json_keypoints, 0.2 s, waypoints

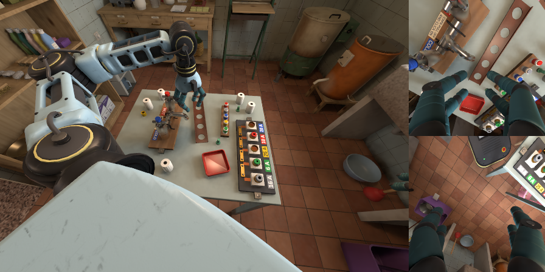R 388 -321 254, 0 0 -100, 38 93 0, 112, tips 19 -66 131, 19 66 131, -19 66 131, -19 -66 131. L 405 313 166, 0 -1 -100, 93 -36 0, 32, tips 19 24 131, 19 -24 131, -19 -24 131, -19 24 131. Base. Head 35 57. Camera 110 40 548, 44 31 -84, 57 -82 0
{"right": {"points": [388.0, -320.9, 374.5, 363.0, -382.0, 254.5, 412.6, -260.0, 254.4], "thumb": [18.6, -65.9, 131.2], "index": [18.6, 65.7, 131.2], "middle": [-18.6, 65.7, 131.2], "ring": [-18.6, -65.7, 131.2]}, "left": {"points": [405.1, 313.7, 286.0, 429.8, 303.7, 166.1, 380.9, 322.3, 165.9], "thumb": [18.6, 24.5, 131.0], "index": [18.6, -24.1, 131.1], "middle": [-18.6, -23.7, 130.7], "ring": [-18.6, 23.8, 131.0]}, "base": [0.0, 0.0, 0.000], "head": [0.610, 0.995]}

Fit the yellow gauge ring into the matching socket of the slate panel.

{"right": {"points": [387.8, -321.6, 374.5, 363.4, -382.2, 254.2, 412.2, -259.9, 254.8]}, "left": {"points": [382.8, 377.0, 288.8, 406.0, 365.8, 168.7, 358.7, 388.3, 168.9], "thumb": [18.6, 24.9, 130.9], "index": [18.6, -24.3, 131.2], "middle": [-18.6, -22.5, 130.7], "ring": [-18.6, 23.7, 131.1]}, "base": [1.0, -0.3, 0.000]}
